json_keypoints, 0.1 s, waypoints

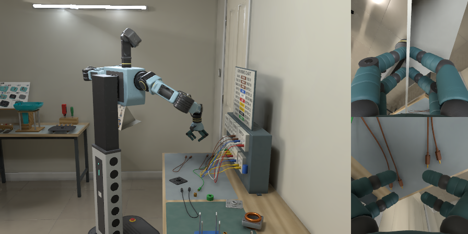R 393 -309 131, 6 4 -100, -40 91 1, 31, tips 19 -24 109, 19 23 109, -19 24 109, -19 -24 109. L 247 519 360, -25 0 -97, 97 0 -25, 0, tips 19 4 129, 19 -9 129, -19 -9 130, -19 3 129. Base. Camera -916 -1800 713, 59 78 -21, 80 -60 1
{"right": {"points": [385.9, -313.4, 251.2, 403.6, -332.1, 131.2, 383.1, -285.7, 131.7], "thumb": [18.6, -23.5, 109.0], "index": [18.6, 23.4, 108.8], "middle": [-18.6, 23.9, 109.2], "ring": [-18.6, -23.7, 109.2]}, "left": {"points": [277.4, 518.8, 476.3, 256.9, 518.5, 357.6, 237.6, 518.6, 362.6], "thumb": [18.7, 4.0, 129.0], "index": [18.6, -8.5, 129.1], "middle": [-18.6, -9.4, 129.7], "ring": [-18.6, 2.7, 129.5]}, "base": [0.0, 0.0, 0.000]}

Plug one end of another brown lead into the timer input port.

{"right": {"points": [430.3, -285.1, 200.8, 451.8, -300.8, 81.1, 423.6, -258.7, 81.2], "index": [18.6, 23.4, 108.6], "middle": [-18.6, 23.3, 109.2], "ring": [-18.6, -23.8, 109.1]}, "left": {"points": [276.5, 518.7, 477.2, 256.3, 518.3, 358.5, 237.0, 518.4, 363.5], "thumb": [19.0, -14.1, 118.0], "index": [19.1, 24.4, 103.6], "middle": [-18.6, 28.6, 98.6], "ring": [-17.6, -31.3, 102.4]}, "base": [0.5, 0.6, 0.000]}
